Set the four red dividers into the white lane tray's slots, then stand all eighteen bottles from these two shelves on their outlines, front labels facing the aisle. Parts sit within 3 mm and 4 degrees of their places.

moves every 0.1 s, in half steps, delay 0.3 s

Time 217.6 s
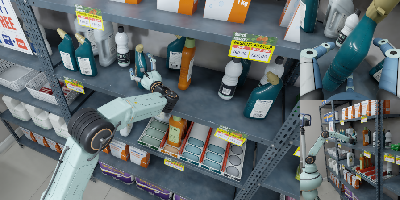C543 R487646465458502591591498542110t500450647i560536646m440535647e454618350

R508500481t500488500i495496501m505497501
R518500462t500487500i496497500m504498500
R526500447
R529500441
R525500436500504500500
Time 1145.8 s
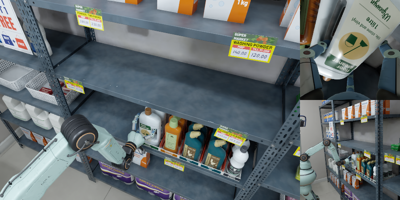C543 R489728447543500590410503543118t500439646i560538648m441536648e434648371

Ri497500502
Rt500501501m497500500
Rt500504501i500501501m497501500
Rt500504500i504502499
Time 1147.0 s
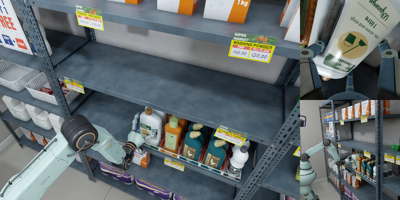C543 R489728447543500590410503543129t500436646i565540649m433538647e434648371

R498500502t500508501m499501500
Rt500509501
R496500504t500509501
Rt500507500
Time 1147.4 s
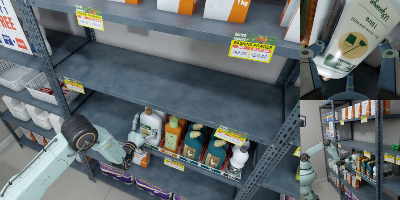C543 R489728447543500590410503543131t500437646i567541648m431539647e434648371

Rt500504500
R496502502t500501499
R498502502t500499499
R500500500t500498498
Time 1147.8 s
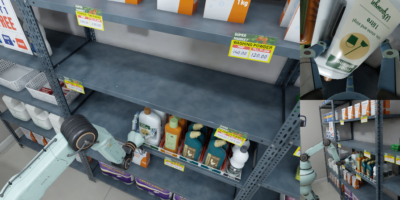C543 R489727447543500590410503543129t500441647i567541648m431540647e434648372

R502500498t500500499
R502500496t500503499
R501500494t500506500
R499500494t500509500
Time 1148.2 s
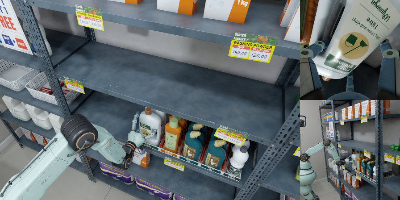C543 R489728448543500590410503543132t500438645i567541648m431540647e434648372

R495500489t500510501
R490500481t500511501
R485498470t500509501i499498501
R482500462t500506501i498496502
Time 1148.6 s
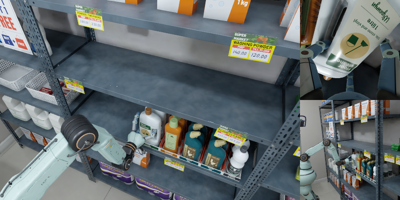C543 R489728446543500590410503543129t500441645i567542648m431540647e434648371

R477500453t500501501
R475500449t500496500i499495502m499498500
R479498453t500493499i500496501
R484498464t500492498i501500500m500497501
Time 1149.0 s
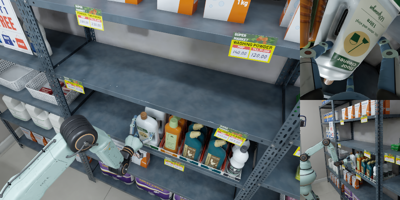C543 R486728439543500590410503543127t500445646i567542648m431541647e434646369

R490498481t500493498i501503499
Rt500494498m501500501
Rt500497498m501501500
Rt500499498i501501499
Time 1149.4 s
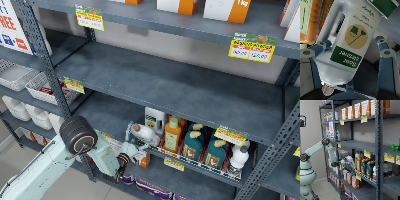C543 R481728431543500590410502543129t500440646i567539649m430539647e435644365

Rt500503499m500501499
Rt500506501
Rt500507503
Rt500504503
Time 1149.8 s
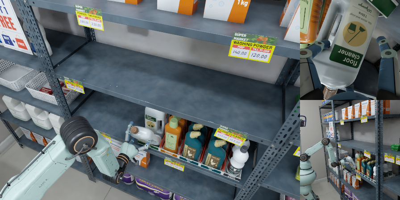C543 R481728430543500591410502543130t500439644i568541648m431539647e436644365

Rt500502503
R500500500502500496500t500498502m500499501
R500500500507500495500t500495500m502497502
R500500500511500493500t500491498
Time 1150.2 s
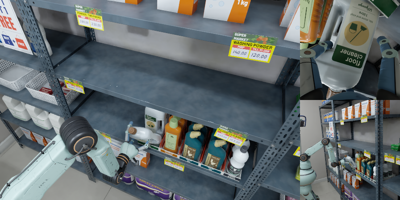C543 R481728430543500590410502543128t500445646i568541648m430541646e436644365

R500500500511498493500t500495497m504496502
R502500500511498493500t500495498
R502498498511500491500t500501500m499502499
R500498498509500493500t500502500m498504497
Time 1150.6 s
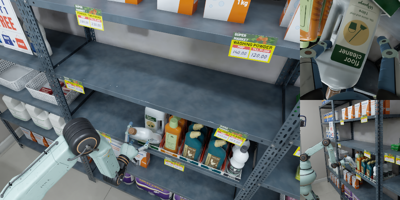C543 R481728430543493590410503543129t500441646i568541648m430539647e437647366

R500498500507498493500t500504500m497505497
R500498500505500494500
Rm499500500
Rt500496501m501498501
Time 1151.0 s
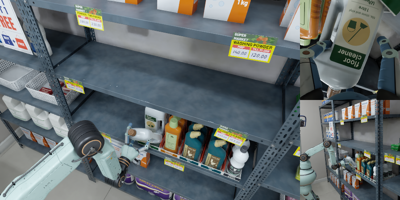C543 R481728430541484590409503542128t500443645i568541648m431540646e440652368

Rt500491501
Rt500489500
R500500500500500500500t500488500
Rt500492500
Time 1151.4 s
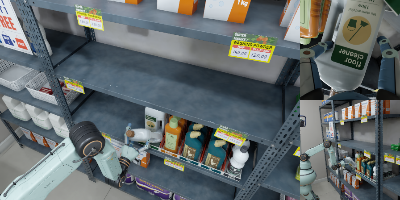C543 R481727430541482589409504542128t500445645i568541648m430541646e440654368

hold
hold
hold
hold
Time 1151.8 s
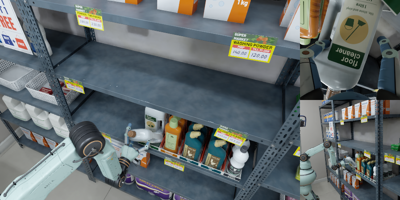C543 R481728430541482590409503542131t500439646i568541648m430541646e440654368

hold
hold
Rt500493500i500498499m503498500
Rt500509500i498497500
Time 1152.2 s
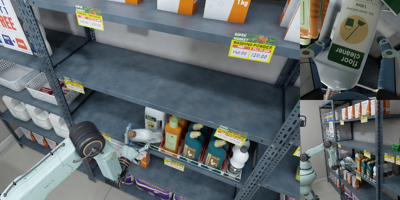C543 R481728430541482590409503542131t500439646i568541648m430541646e440654368

Rt500511500i497497500m503498500
Ri495497501m504497500
Rt500505500i495497501m504497500
Rt500505500i495497501m504496501
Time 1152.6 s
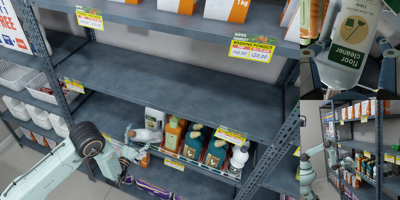C543 R481728430541482589409503542125t500442646i567539648m433539646e440654368

Rt500506500i495497501
Rt500507500i495496501m501498501
Rt500508500
Rt500508499m501497501
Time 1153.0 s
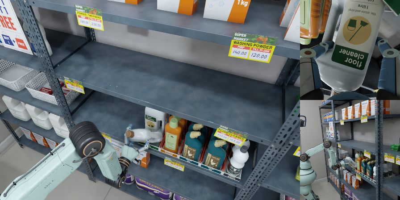C543 R481728430541482589409503542116t500447646i562536648m436538646e440654368

R500498500i497496500
hold
hold
hold
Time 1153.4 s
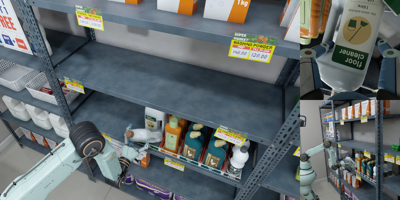C543 R481728430541482589409504542116t500448646i561536648m436539646e440654368

hold
R498498500
hold
hold
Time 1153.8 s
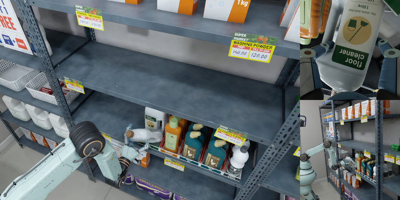C543 R481728430541482589409503542116t500448646i562536647m436539646e440654368

Rt500507500i497497500m506495501
Rt500516500i493496501m508493502
Rm506493502
Rt500516499i494495501m503494501
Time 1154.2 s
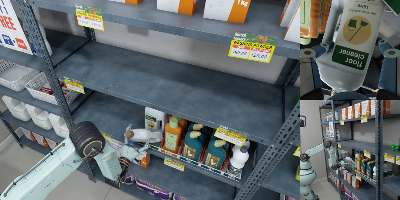C543 R481728430541482589409504542116t500448646i562536647m436539646e440654368

hold
Ri495494501
hold
hold
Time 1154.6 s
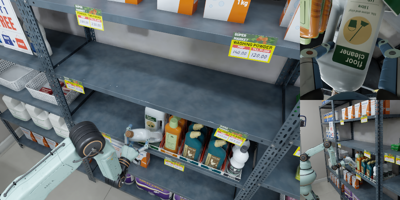C543 R481728430541482589410504543113t500450647i561537647m439539646e440654368

hold
R498494500500500504500
R498490502499502508500
R498486502497504510500
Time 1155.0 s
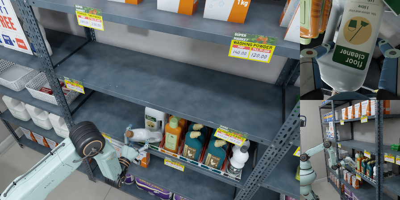C543 R481728430541482589410504543113t500450647i561537647m439539645e440654368

R498484500497504510500
R498486500497504508500
R500486502497504508500
R502488502497504510500
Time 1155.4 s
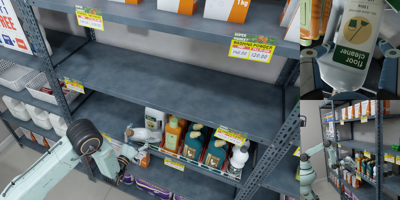C543 R481727430544485589410500544113t500450647i562537647m440539645e438651368

R504486502499504510500
R506488503499504508500
R504490504497504506500
R502492502
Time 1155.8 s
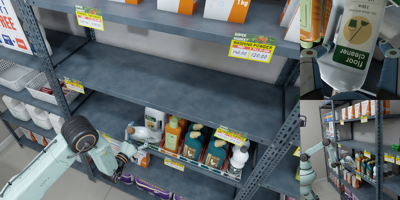C543 R482725431548491587412494548113t500450647i562537647m440539645e435647368

hold
hold
R504488504500502504500
R507480509499506512500
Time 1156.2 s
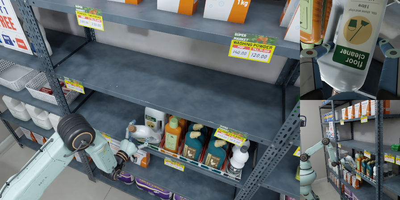C543 R482724432550494586414491550113t500450647i562537646m440539645e433644368

R511472511496512518500
R515468514493514523500
R517466514493514525500
R519466514493514525500
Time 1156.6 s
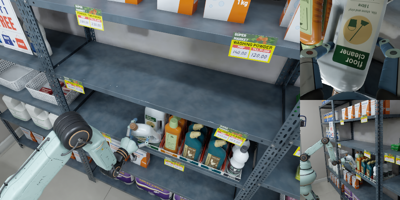C543 R484722433553499585416485553114t500450647i563537646m440539645e431641368

R515472512496512522500
R509478509496510516500
R493484509497506510500
R474486515498502504500
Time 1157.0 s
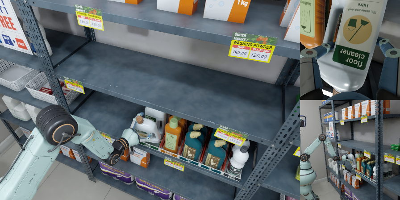C543 R488716436560515578426473562114t500450647i563536646m440539645e422630365

R462490520496500500500
R459492524494500499500
R459494526496500502500
R459496526496500504500
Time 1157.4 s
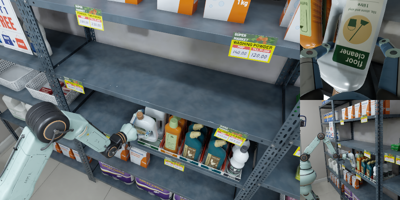C543 R486714439562522575431470566114t500450647i563536646m440539645e416625364

R461494528494500503500
R463494530492498501500
R464494530492498503500
R466496531492498503500
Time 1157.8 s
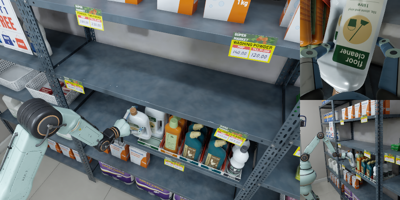C543 R477714445562526574432471567114t500450647i563536646m440539645e410623366

R466496535492496503500
R468496537492496503500
R472498537492496503500
R474500537490496503500
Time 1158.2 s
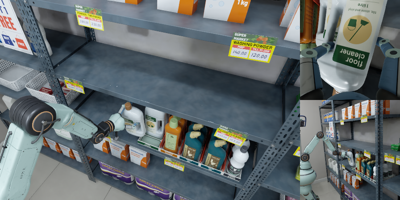C543 R469714453560533573431474568114t500450647i563536646m440539645e405622367

R476502538490496503500
R478502538492496503500
R482508538492496503500
R486512537492496503500
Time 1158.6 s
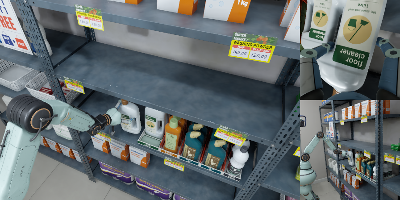C543 R463715461557540572430478568113t500450647i563536646m440539645e401622370

R491516527
R494518517498500500500
R497508508498500500500
hold
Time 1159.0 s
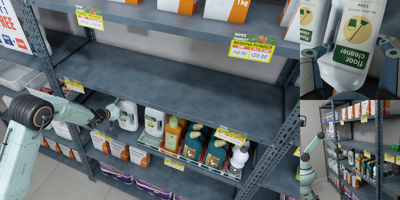C543 R460718470554546571429480567113t500450647i562536646m440539645e400625374

R498494496
hold
hold
hold
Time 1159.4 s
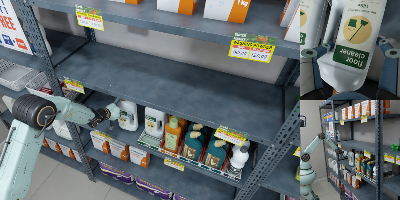C543 R460721472554546570429480567113t500450647i562536647m440539645e401627377

R500498496500500502500
R503502494
R502504496
R500502498
